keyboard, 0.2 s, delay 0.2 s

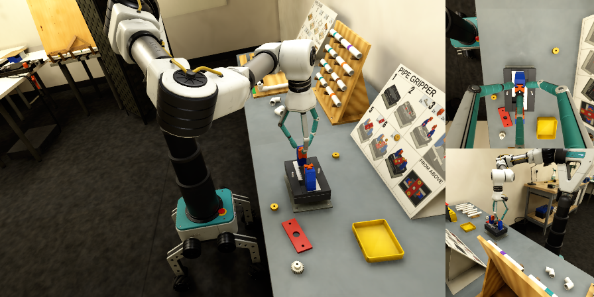R 138 582 726, 0 100 1, 88 0 -48, 30, tips 0 -21 199, 19 11 200, -18 11 199. Base. Camera 740, -12 59 80, 98 19 0

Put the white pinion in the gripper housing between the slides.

> a2 r21 s10 x1
